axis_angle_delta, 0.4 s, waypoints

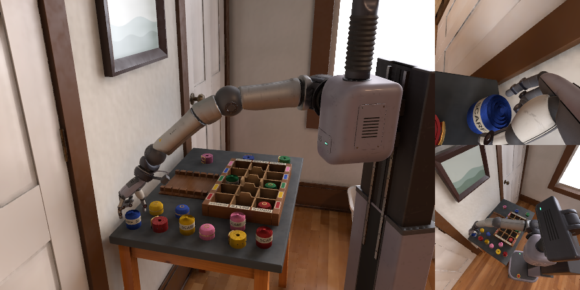R 669 -179 53, 0 0 -100, 94 35 0, 42, tips 13 2 105, 13 77 105, 5 36 62, -9 34 55. Base. Camera 524 887 679, -12 -93 -36, -99 13 -2

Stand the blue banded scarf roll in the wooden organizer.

position: 0.0 0.0 -1.0; rotation: -0.43 -0.89 0.16 0.1; thumb: 0.0 0.0 0.0; index: 0.0 0.0 0.0; middle: 0.0 0.0 0.0; ring: 0.0 0.0 0.0
base: 0.0 0.0 0.0
